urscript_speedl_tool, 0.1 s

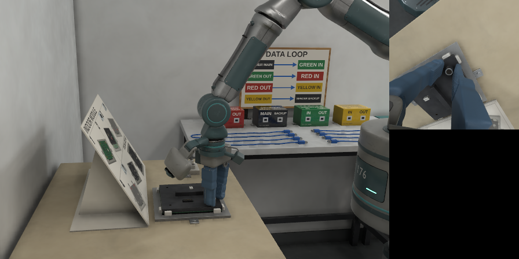R 51 460 957, 0 100 0, -62 0 -79, 23. Base. Camera 498, 0 27 96, 100 -2 0

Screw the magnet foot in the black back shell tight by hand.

speedl(in_tool([0.022, -0.006, -0.003, 0.01, 0.03, -2.14]), a=5)
rq_move(188)
set_base([0.000, 0.000, 0.00])
